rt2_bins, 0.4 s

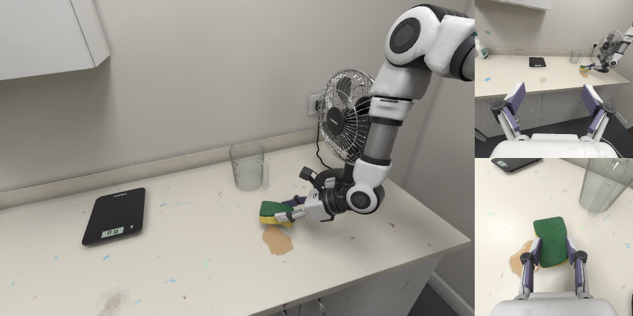R 533 -448 61, 84 2 -54, 4 -100 2, 44. L 545 280 339, 49 -86 -16, -86 -51 9, 96. Camera 364 28 562, 46 -71 -54, -86 -50 -8

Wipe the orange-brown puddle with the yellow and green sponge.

0 124 125 127 130 127 127 141 129 128 128 128 128 128 0
